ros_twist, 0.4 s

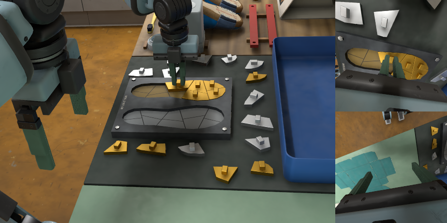R 424 -145 299, 0 0 -100, 0 100 0, 110. L 453 396 37, 0 0 -100, 99 10 0, 11. Base. Camera 715 -590 695, -23 77 -60, 97 23 -9

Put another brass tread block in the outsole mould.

right_twist: {linear: {x: 0.000, y: 0.000, z: 0.000}, angular: {x: 0.00, y: 0.00, z: 0.00}}
right_gripper: {position: 0.110}
left_twist: {linear: {x: 0.000, y: 0.000, z: 0.000}, angular: {x: 0.00, y: 0.00, z: 0.00}}
left_gripper: {position: 0.023}
cmd_vel: {linear: {x: 0.000, y: 0.000}, angular: {z: 0.000}}
